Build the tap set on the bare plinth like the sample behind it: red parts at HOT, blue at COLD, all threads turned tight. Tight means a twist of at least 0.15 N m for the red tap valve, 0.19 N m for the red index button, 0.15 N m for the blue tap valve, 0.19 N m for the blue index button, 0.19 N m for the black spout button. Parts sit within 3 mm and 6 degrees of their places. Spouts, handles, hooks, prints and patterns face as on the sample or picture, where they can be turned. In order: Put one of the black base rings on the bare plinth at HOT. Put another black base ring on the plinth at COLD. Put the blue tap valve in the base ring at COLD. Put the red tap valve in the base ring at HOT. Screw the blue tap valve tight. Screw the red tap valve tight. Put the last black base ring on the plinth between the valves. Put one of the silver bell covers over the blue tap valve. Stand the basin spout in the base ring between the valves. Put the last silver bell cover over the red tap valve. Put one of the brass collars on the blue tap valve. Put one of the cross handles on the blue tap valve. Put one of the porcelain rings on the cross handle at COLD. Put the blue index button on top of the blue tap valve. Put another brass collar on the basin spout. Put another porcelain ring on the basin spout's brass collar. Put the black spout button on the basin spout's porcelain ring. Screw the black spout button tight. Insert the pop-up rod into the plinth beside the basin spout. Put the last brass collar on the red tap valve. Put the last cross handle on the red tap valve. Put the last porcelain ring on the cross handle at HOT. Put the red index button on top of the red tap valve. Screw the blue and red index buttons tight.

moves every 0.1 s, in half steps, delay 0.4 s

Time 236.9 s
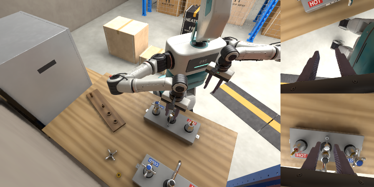C551 R538676349500600499418500557038e468629368 L603672392500600500428500569045e678610400

R427524435
R425534433
R427540433
R427544433
R427546433
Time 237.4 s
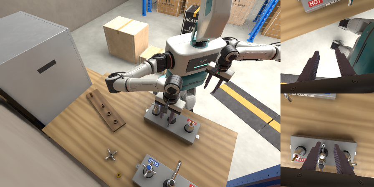C551 R528671340500600500418500557038e466630371 L603672392500600500428500569045e678610400

R427546433
R427546433
R427546433e502502500
R429546433498500500500e505498493
R429544433
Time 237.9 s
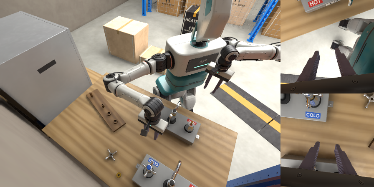C551 R508682322500600500418500557044e460635376 L603672392500600500428500569045e678610400

R429546433
R429546431
R429546431
R429548433
R436550440
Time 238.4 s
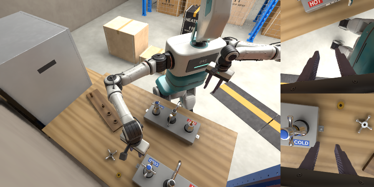C551 R488694304501600501418500557044e462636375 L603672392500600500428500569045e678610400

R446550447
R464544461
R482536478
R493520491
hold
